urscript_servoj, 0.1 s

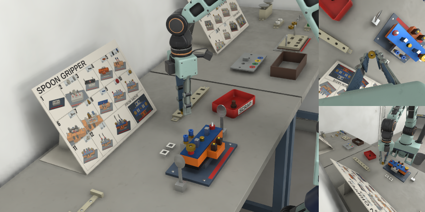R joints 14 24 10 104 -5 52 -42, 504 -51 118, 0 0 -100, -65 76 -1, 25. Torso joints 294. Base. Camera 122 1139 814, 32 -82 -48, -94 -32 -8
servoj([0.2484, 0.4206, 0.1791, 1.8102, -0.0955, 0.9139, -0.7314])
rq_move(209)
set_torso([0.294])
set_base([0.000, 0.000, 0.0000])

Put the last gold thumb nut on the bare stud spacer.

servoj([0.3134, 0.3483, 0.2701, 1.8739, -0.1138, 0.9377, -1.0855])
rq_move(223)
